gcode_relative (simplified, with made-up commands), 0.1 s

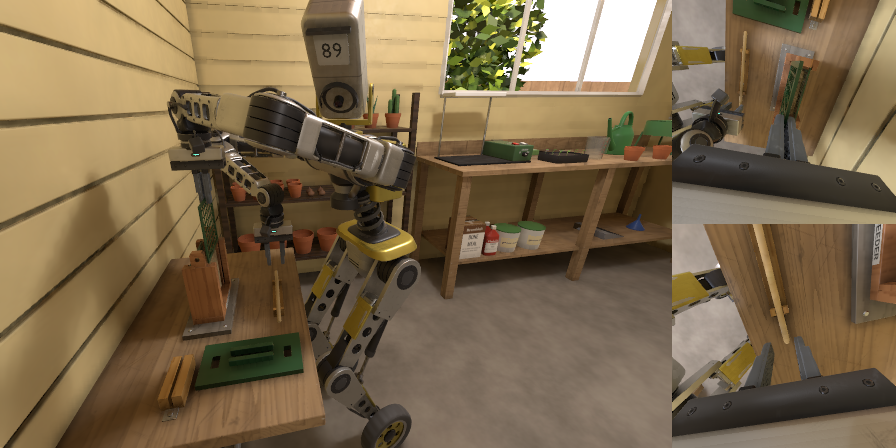R 247 -65 67, 0 0 -100, 95 -30 0, 30. L 422 -12 307, 0 1 -100, 95 -31 0, 3. Base. Camera 493 750 514, -46 -81 -37, -87 49 -1

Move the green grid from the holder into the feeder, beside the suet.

T2 G91 G1 X0.2 Y0.0 Z-5.6 A0.0 B0.0 C0.0 S0.0
